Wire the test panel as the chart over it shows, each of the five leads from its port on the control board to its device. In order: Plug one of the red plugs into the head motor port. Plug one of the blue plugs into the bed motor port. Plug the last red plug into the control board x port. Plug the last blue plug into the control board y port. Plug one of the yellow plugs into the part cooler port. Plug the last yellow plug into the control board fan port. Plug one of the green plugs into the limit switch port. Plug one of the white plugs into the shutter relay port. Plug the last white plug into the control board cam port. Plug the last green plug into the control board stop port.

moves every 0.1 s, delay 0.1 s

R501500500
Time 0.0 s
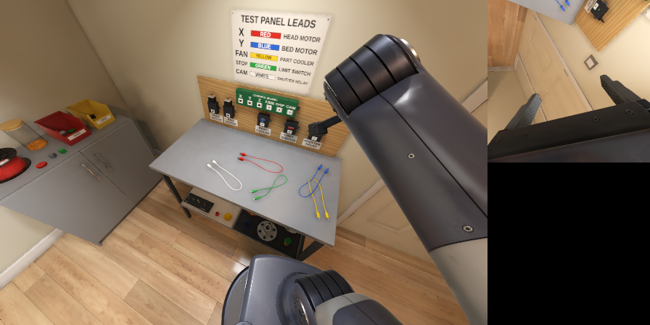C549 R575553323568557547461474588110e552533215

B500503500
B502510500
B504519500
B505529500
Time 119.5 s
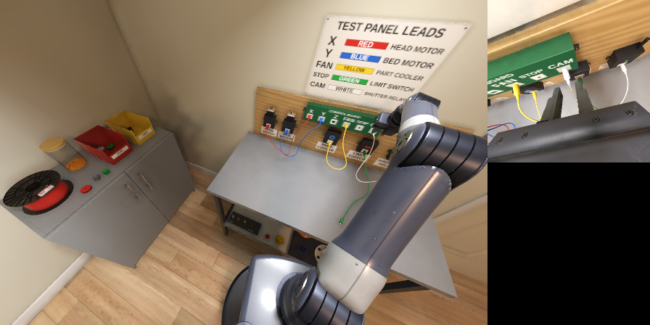C549 R652614392525583550588502453029e584551298

R482523470495523517500
R484523474495524517500
R486523477494525516500
R487523478494525514500
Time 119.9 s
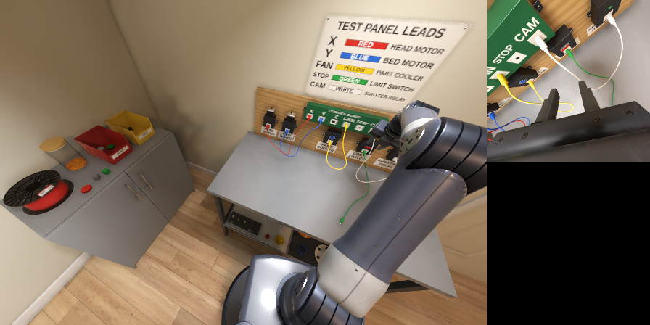C549 R644623378519590539566517427037e581546293

R488523479493525513500
R488522480493526512500
R488521480493526511500
R488520479492527510500
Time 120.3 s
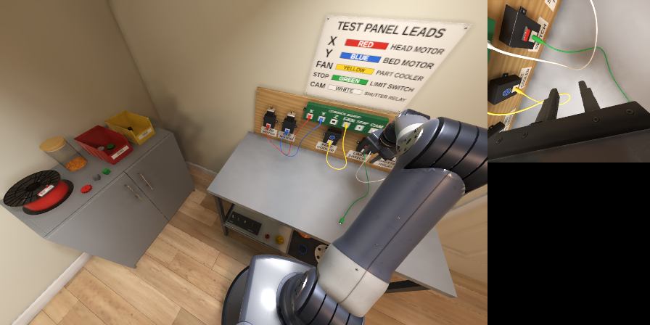C549 R639633370512596524530520407037e581547294

R488519478491527509500
R488518478491527508500
R488516478491528506500
R488515478490527505500
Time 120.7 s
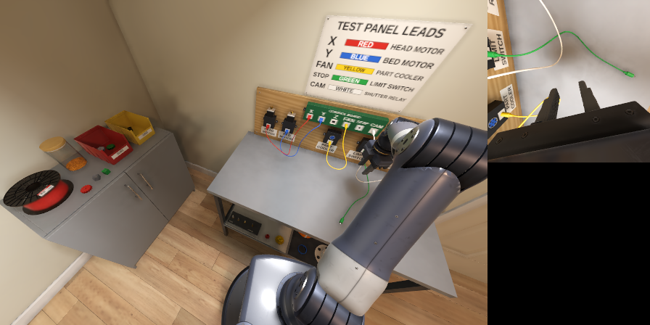C549 R634642361505600509488509401037e582548296

R488514478490527504500
R488514477489527503500
R488512477489527502500
R489511477489527500500
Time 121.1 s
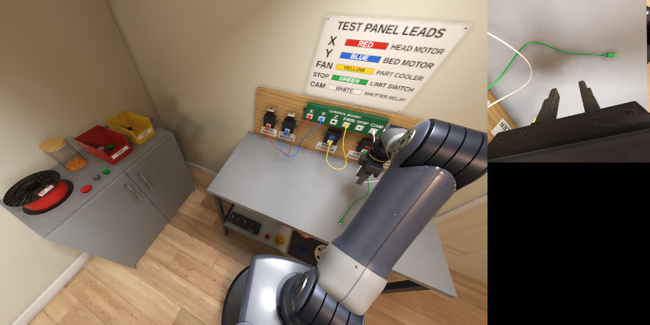C549 R628648351499600493449493414037e583550297

R489511477488527499500
R488510477487527498500
R489508477487527497500
R489507476487526496500
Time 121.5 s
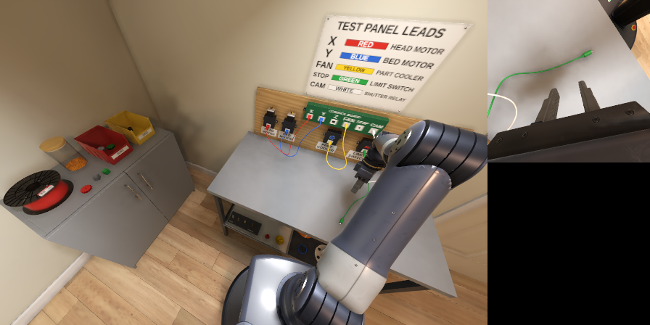C549 R623653342493597477419481444037e583551299

R490507477487525495500
R490508477486525493500
R490509477486525492500
R490509478486524491500
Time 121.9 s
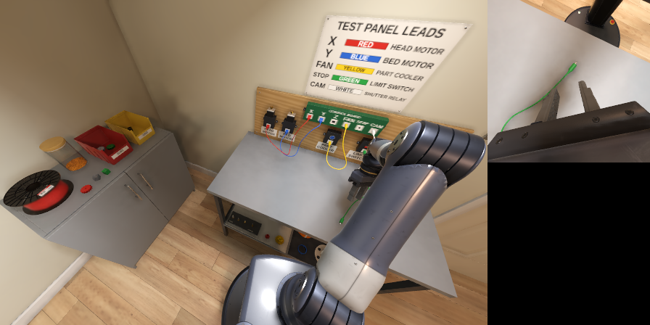C549 R619657332488592462403481484037e584553300

R490513477485524490500
R491518479486521490500
R493521485490515493500
R495521490494509496500
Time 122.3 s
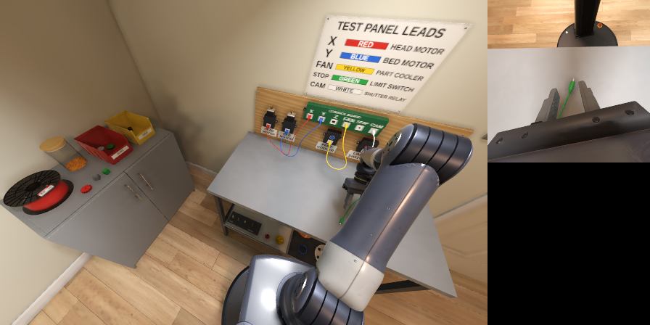C549 R615663323484584448402495521037e586557304

R498513495498504498500
hold
hold
R500512500
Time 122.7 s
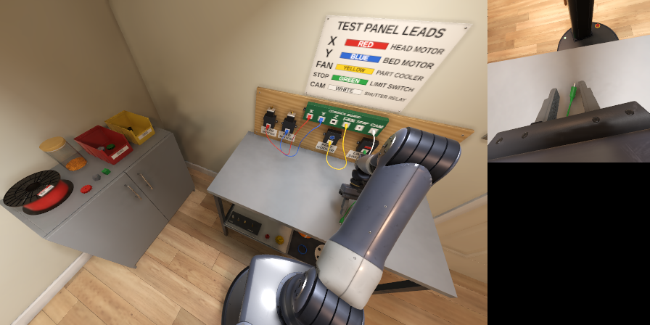C549 R613669320483582445404500529037e588560306

R500524500500500499500
R499525499
R499520499
R500517499
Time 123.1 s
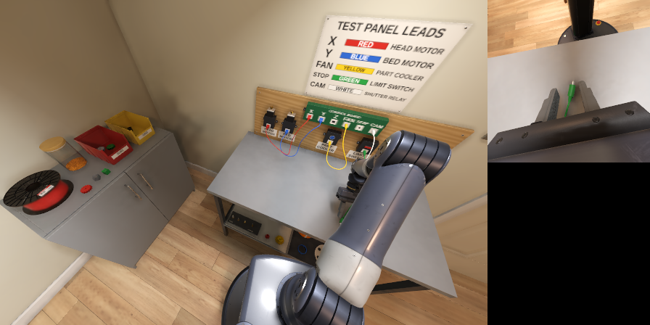C549 R613677320483582445404501530037e589565309

R500515499
R500508499
hold
hold
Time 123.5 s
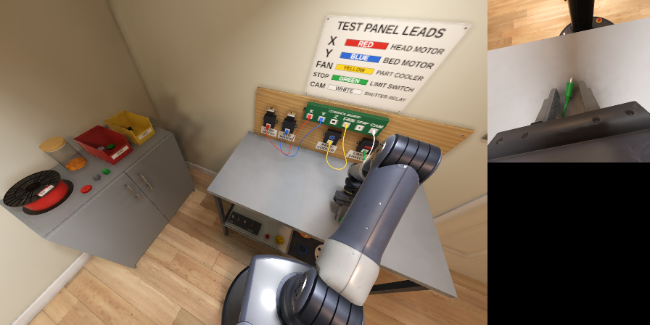C549 R613683320484582445404501529037e591569311

R499500499500500500462
hold
hold
hold
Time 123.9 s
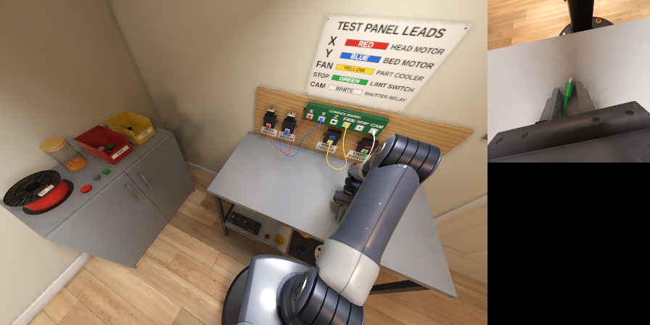C549 R613683320483582445404500529023e591569311

hold
hold
hold
hold
R501486499
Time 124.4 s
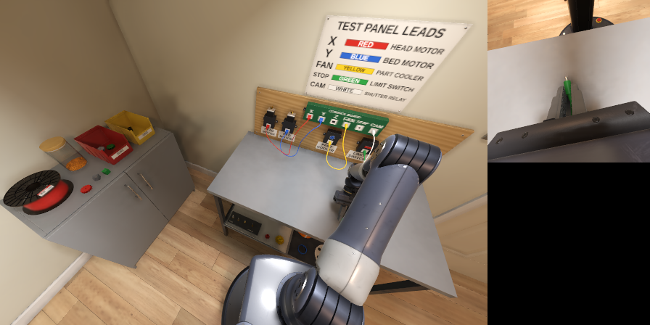C549 R613683320483582445404500529011e591569311

R501471501501499500500
R501462505504495503500
R502462509506490506500
R505470516510484508500
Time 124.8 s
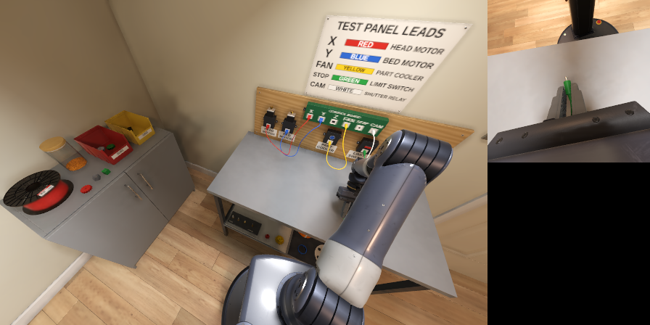C549 R613673321484583447404498526011e588562307

R507482521513479509500
R508489523514476509500
R508492524514475508500
R507493524514475507500
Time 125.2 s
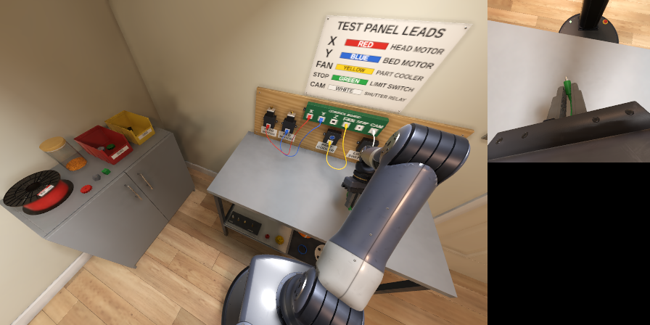C549 R617664330488590457401484495011e585556303

R507491523513475506500
R508490523513474505500
R508489524513474504500
R508488524512474503500
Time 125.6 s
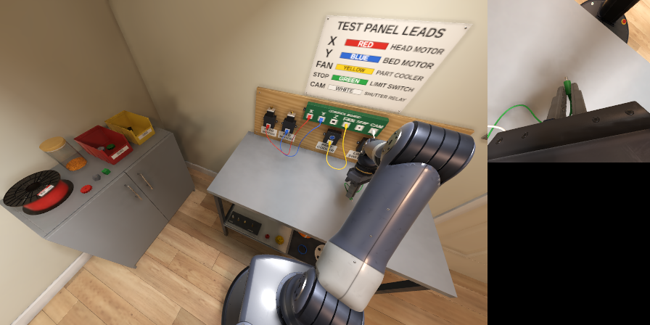C549 R620660341493596472413481455011e583554302

R508487524512473502500
R508486524512472501500
R508485523511473500500
R508483523511473499500
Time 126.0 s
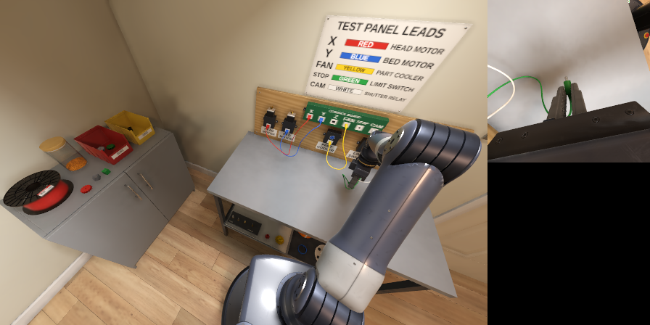C549 R624655351499599488439489422011e582552300

R508482524511472497500
R507482523510473496500
R507481523509473495500
R507479522509472494500
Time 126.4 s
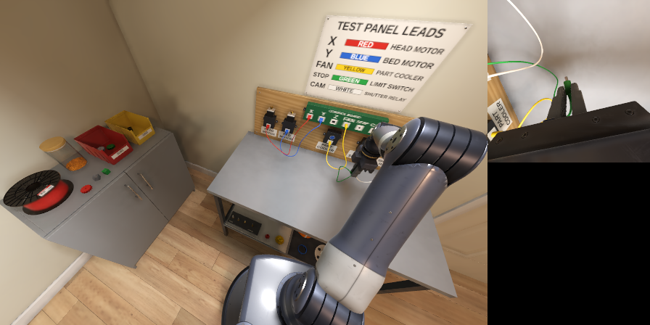C549 R627647362504600503476504403011e581550299

R507478522509472493500
R507477522509473492500
R506477521508474491500
R506475521507473490500
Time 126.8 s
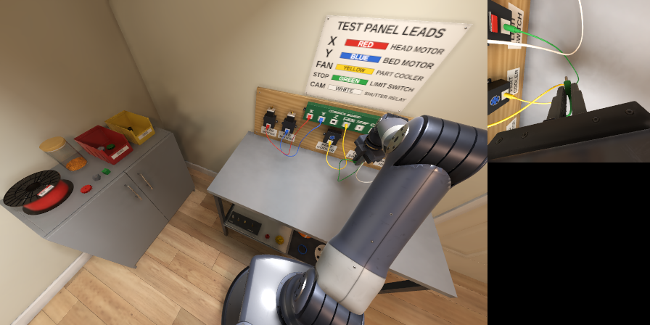C549 R631638372510598519518517403011e579548297

R506474521507474489500
R507474521507474488500
R507472522507474486500
R508471523506475485500
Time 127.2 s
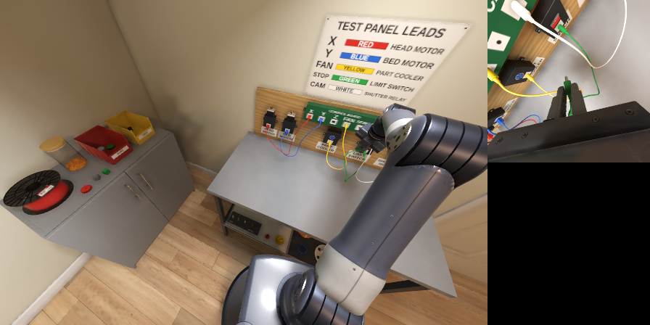C549 R634627381516593534557519420011e578546296

R508471524505476485500
R510472527505477485500
R511474529505480486500
R510482527503487490500
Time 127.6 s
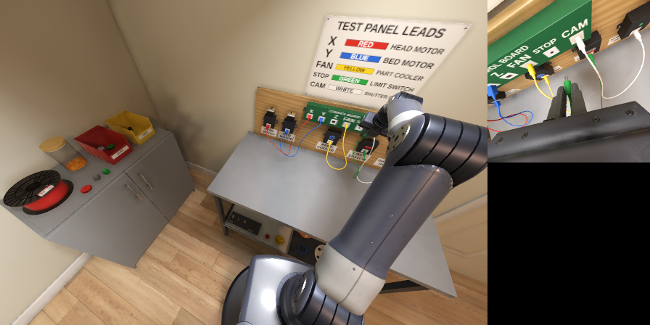C549 R638615392521586547585508447011e578547297

R509489523502493494500
R506495513501497497500
R502498503
hold
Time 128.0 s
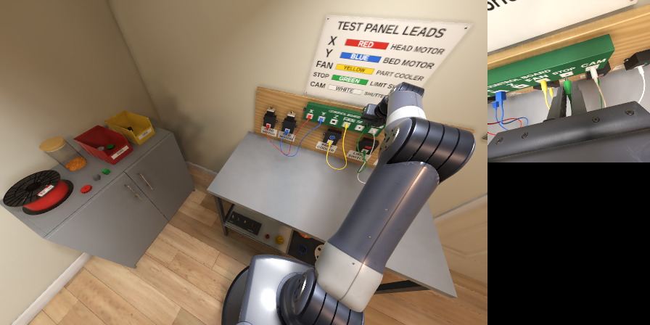C549 R642610402523582552591500459011e580552302

hold
R499509499
R498519499
R498525500501500500500
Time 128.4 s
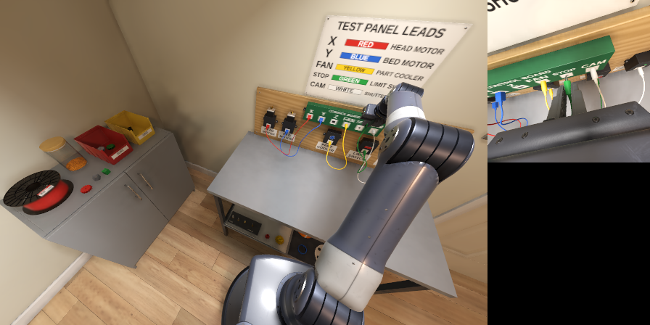C549 R642611402524582553591500459011e580552302

R498524500
R500516502
R501507503
R502501504
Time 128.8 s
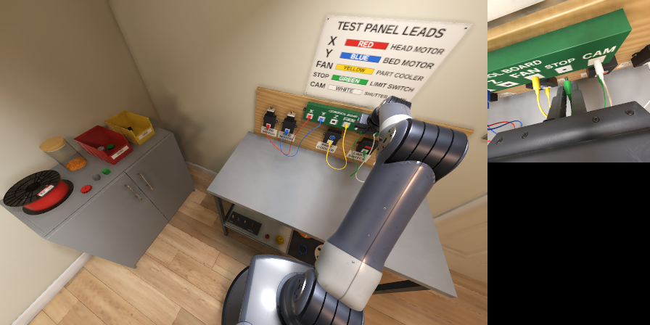C549 R641621403524581553591500459011e581553303

R502499504
R502499505
R502499505
R503499504
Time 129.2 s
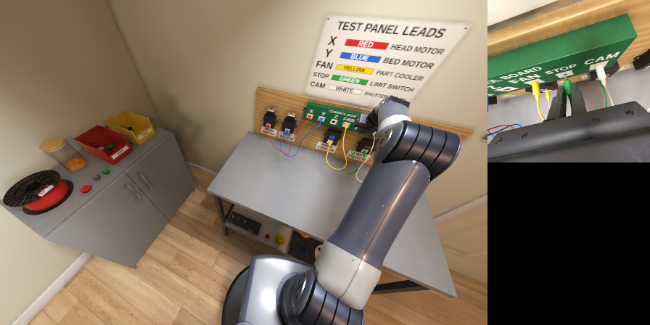C549 R642622405524581553591500459011e582556305

R503499505
R504499508
R505499510
hold
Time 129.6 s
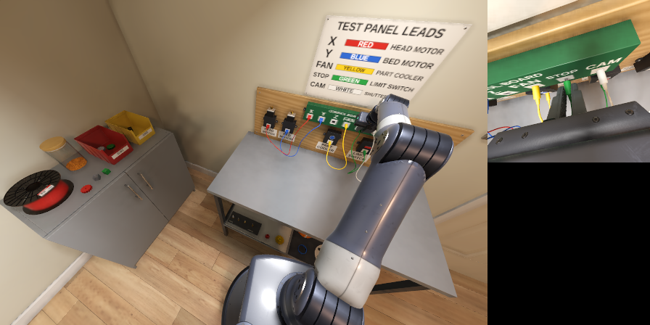C549 R643621407523582552591500459011e583558308

hold
R501499501
R499499498
R499499497
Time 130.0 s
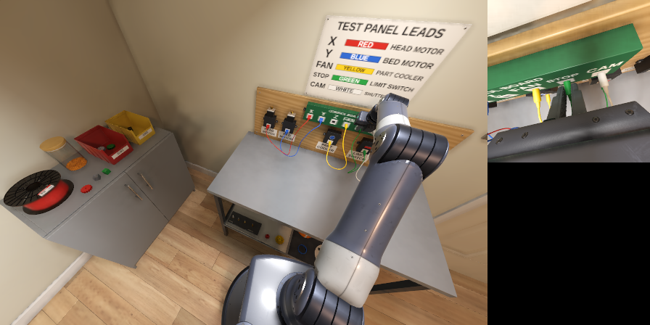C549 R644622408523582552591500459011e584559308

hold
hold
R499499498500500500514
hold
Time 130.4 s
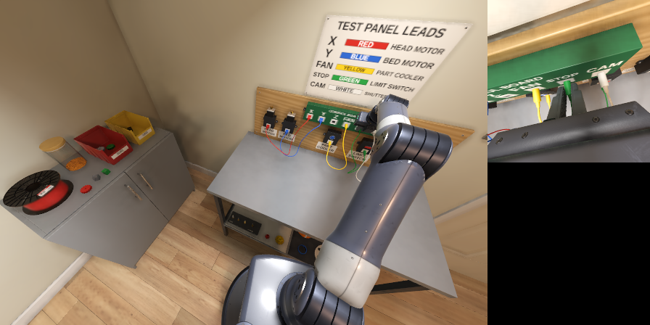C549 R643622408524581553591500459011e583558307

hold
hold
R499498498
R497490493
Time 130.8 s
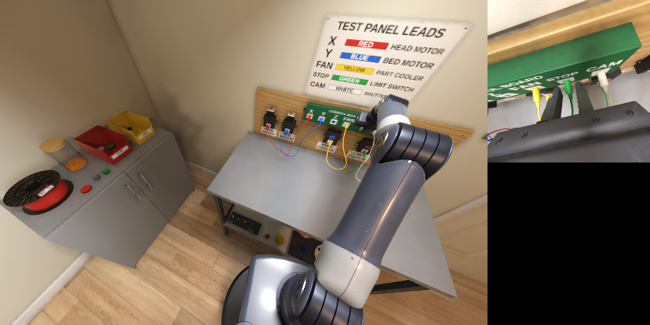C549 R643622408524581553591500459025e583558307

R494482486
R491478478
R488480470500501500540
R486485459501503500540
